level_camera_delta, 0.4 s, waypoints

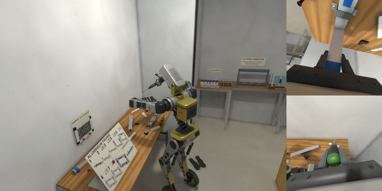R 60 701 1938, -78 57 25, 20 -14 97, 28. L 99 925 1859, 27 70 67, -93 0 37, 39. Base. Camera 1061, -2 39 92, 100 6 0

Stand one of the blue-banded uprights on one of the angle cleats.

R500500500500500500472 L500510501499500501490 B500500500
